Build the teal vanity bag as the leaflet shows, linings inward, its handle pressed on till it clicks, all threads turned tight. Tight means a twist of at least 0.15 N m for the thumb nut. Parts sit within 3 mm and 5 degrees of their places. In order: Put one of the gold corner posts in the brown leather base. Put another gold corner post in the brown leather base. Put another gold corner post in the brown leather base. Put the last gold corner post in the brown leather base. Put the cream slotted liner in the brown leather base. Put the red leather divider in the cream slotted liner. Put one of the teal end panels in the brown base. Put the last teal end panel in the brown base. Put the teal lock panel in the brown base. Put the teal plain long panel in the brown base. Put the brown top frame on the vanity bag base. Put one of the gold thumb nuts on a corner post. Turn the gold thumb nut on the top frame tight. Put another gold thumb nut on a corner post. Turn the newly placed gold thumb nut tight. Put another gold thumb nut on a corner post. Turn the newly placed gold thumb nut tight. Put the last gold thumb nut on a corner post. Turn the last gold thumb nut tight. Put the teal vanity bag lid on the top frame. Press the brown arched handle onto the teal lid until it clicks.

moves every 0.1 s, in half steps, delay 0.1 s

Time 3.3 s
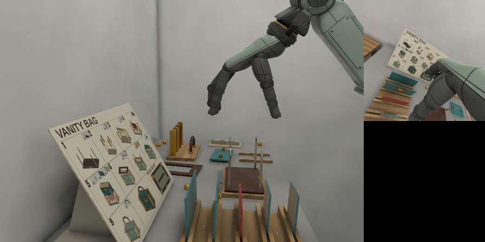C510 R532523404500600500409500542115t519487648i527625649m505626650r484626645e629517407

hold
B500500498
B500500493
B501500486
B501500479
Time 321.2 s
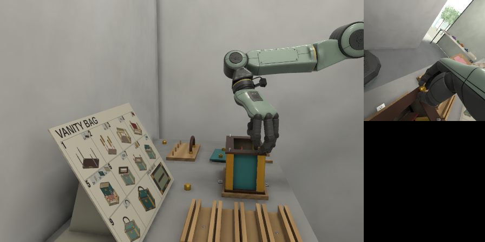C510 R555555443501600501533500405015t519537648i531572650m508571650r487548580e624481462

Rt501514497i499492498m500497498r500500496
Rt501514497i499491498m500496498
R500498500500510500500r500500496
R500498500500528500500r500500497
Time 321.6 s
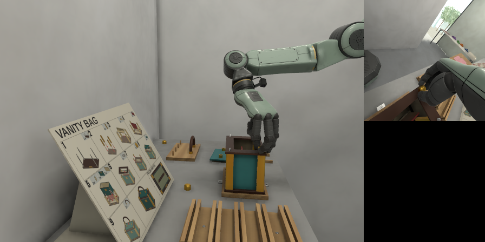C510 R555555443501600501532500405012t519539648i532571650m508571650r487548576e624481462

R501498498499542502500m499495498r500500497
R501498498499546502500r500500497
R498500499500552500500t503512497r500501497
R498500499500562500500r500501497
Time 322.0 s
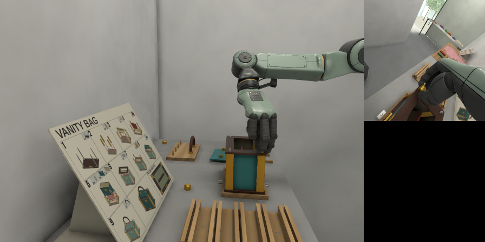C510 R555555443501600500500500400012t518540648i532570650m508571650r487548572e636496463

R500500500501568503500t504515496i497491497m500494497r500501497
R500500500502572501500t504517495i497490497
R498498499500574500500r500501498
R498498499499574502500r500502499
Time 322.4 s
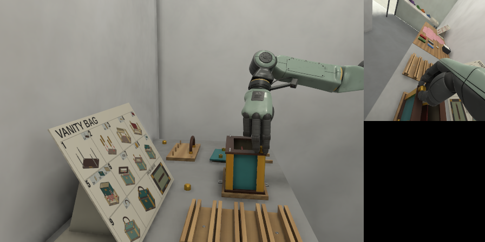C510 R555555443501600501455501411011t519540649i531570651m508570649r487550569e648507462

R500500500499572502500
R500500500500570500500
R498500499502568501500
R498500499502566501500
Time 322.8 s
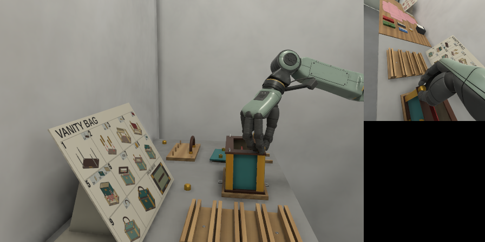C510 R555555443501600499415501448011t519540649i531570651m508570649r487552568e662515458

R498500499500564500500
R498500499500562500500
R499500502502562501500
R499500502503564499500
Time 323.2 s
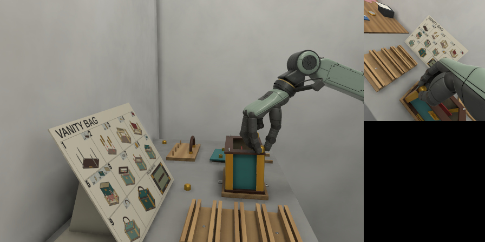C510 R555555443501600498400501495011t517540648i532569650m508571650r487552568e668518453

R498500504503566499500
R499502506503568499500t508516495i497494497r500500499
R501504507501570498500
R500502504501572498500t501516494i499499499m500490496
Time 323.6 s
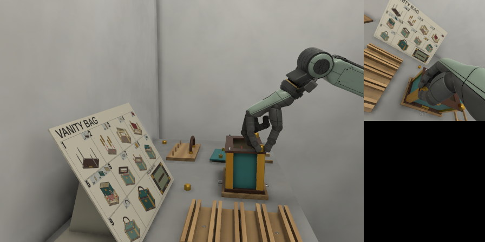C510 R555555442500600499410500543008t521540649i530564649m508573649r487552568e667518448

R501500503501576498500t498515495m500492497
R501500503501576498500
R501500503501578498500
R501500503499580497500
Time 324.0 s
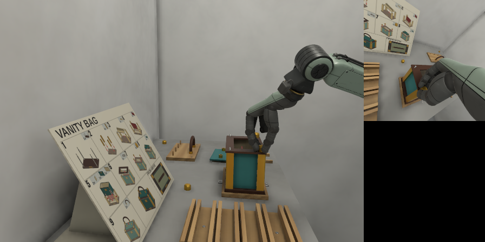C510 R555555443499600499453500588009t523541648i530565649m508572649r487552567e654510439

R501500503499576497500t497515495
R501498503501570498500
R502498501500566500500
R502498501498558499500
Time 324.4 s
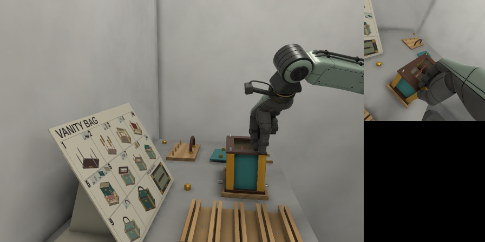C510 R555555443499600500508500600009t522541648i530565649m508572649r487552567e638496435

R502496501498548499500t497516495i500499500
R502496501498544499500
R500498500497544501500
R502496501497530501500
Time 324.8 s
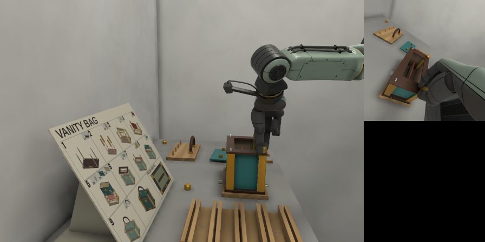C510 R555555443499600500545500589009t520541648i530565649m509573650r487552567e626482434

R503496499498512499500
R501498498500502500500
hold
Rt498514495
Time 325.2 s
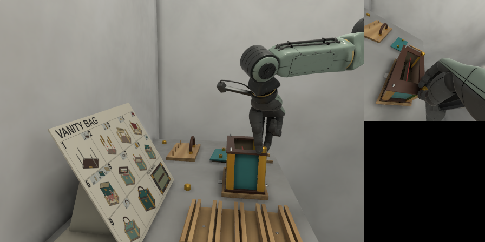C510 R555555443500600500553500585009t520541648i530565649m509574650r487552567e624480434

Rt499507498i500499500m500495498
R501496498499496502500t500499500i500500499m500499500
R503496499499494502500i500501500m500501500
R503498499500492500500
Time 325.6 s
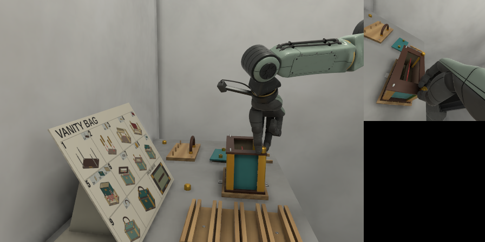C510 R555555443499600500552501586012t521539649i531566649m509574650r487552567e625481434

R503498499500490500500t499500500i500501500m500501500
R502498501500488500500t499499500i500501500m500502500
R500500500500476500500t499495500i500506500m500505500r500499501
R500502500500458500500t499493499i500512500m500506499r500498506
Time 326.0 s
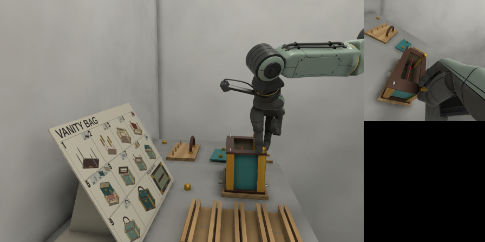C510 R555555443499600500544501590016t520537649i531568649m509576650r487552567e628485434

R502500501500448500500t499495499i500510500m500503499r500499507
R502500501500446500500t500499500m499500500r500500508
R500500500500438500500r500499506
R500502500502428501500r500498505
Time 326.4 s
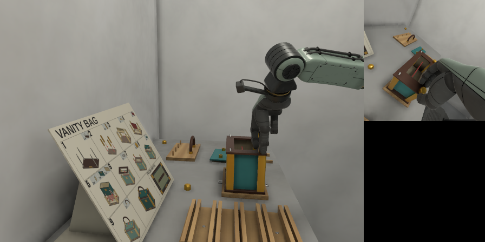C510 R555555443500600499498501600028t520533649i531579649m508580650r487550576e643501436

R500502500501424503500
R500500500499424502500
R502500501500424500500r500500501
R500502500500424500500
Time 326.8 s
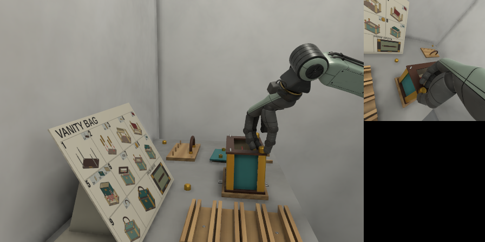C510 R555555443500600499449501586027t520533649i531579649m508580650r487548579e655510440

R499502502499428502500
R500500500499430502500
R500500500497432501500
R499502502497434501500
